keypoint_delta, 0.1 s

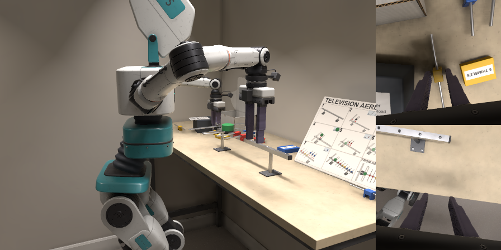R 214 273 1066, 0 100 0, 41 0 -91, 46. L 152 425 1844, 0 100 0, 40 0 -92, 32. Base. Camera 452, 0 21 98, 100 1 0

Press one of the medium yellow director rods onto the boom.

L500500500487500529513500470
